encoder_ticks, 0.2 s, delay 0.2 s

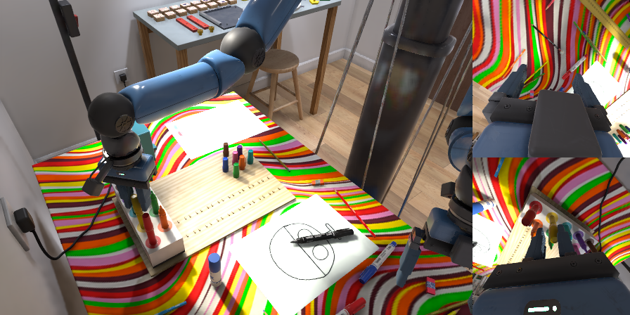R joints 4 44 52 0 -96 148, 674 -259 153, 0 0 -100, 47 -88 0, 26. L joints 7 6 119 -3 -105 7, 507 281 204, 34 9 -94, 26 -97 0, 94. Torso joints 706. Base. Camera 905 205 711, -57 -47 -67, -64 77 0
2095,2544,2639,2049,960,3731,26,2132,2113,3402,2017,858,2123,94,706,0,0,2048

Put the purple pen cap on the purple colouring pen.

2114,2484,2808,2049,852,3731,25,2132,2113,3403,2017,858,2123,94,706,0,0,2048
